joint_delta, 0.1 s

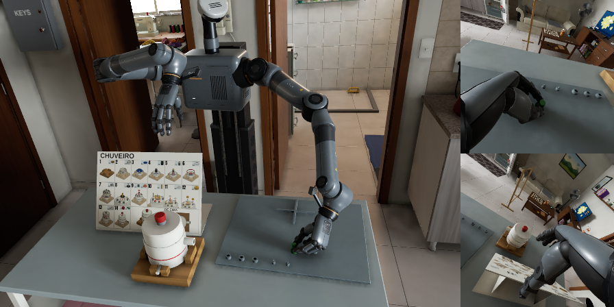R joints 93 48 -59 103 -111 94 -108, 505 24 1231, 0 0 -100, 100 0 0, 96, tips 17 -13 122, 29 106 123, 6 107 125, -18 107 121. L joints 35 67 -55 53 140 -38 -2, 609 471 869, 11 -74 -67, -90 -36 24, 0, tips 16 -36 123, 25 -60 125, 6 -44 68, -13 -40 60. Torso joints 744. Camera 1485 629 1717, -81 -33 -48, -34 94 -8

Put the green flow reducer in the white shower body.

R500501500501500500500500 L500523494535499511519500t502491497i499509497m500500498r500500498
